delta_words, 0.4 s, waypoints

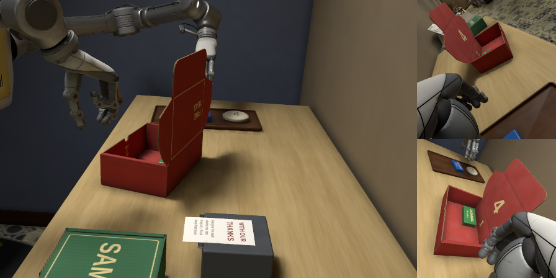R -207 281 831, 0 100 0, 74 0 67, 29, tips 15 28 134, 26 73 135, 7 73 135, -11 43 72. L -4 344 1442, 3 100 -1, -1 1 100, 104, tips 9 10 133, 25 -111 135, 6 -112 136, -11 -113 131. Base. Camera 473, 2 35 94, 100 -6 0

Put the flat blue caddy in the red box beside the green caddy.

R tipaway 0t500500500r500500500 L right 4 away 22 ccw 2 tipleft 1t500500500i500498500m500499499r500501500 B500500500
